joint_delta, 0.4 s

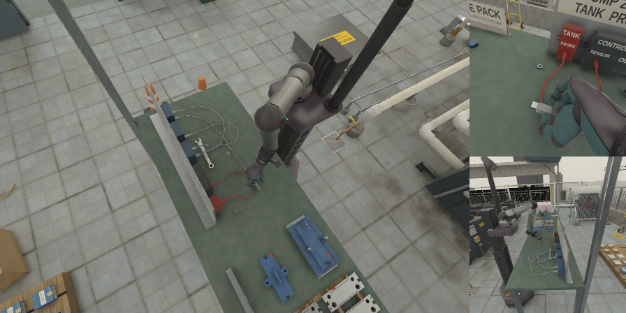R joints -29 76 5 120 5 -63 34, 383 243 31, 4 45 -89, 100 -3 3, 4, tips 18 33 106, 19 59 108, 7 45 63, -10 43 56, -22 42 51. Torso joints 892. Base. Camera 732 508 1227, -25 -35 -90, -87 50 5

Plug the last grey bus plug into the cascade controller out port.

R534456518525648504529496t500509495i501491495m500500500r500501500l501499500 B500500500
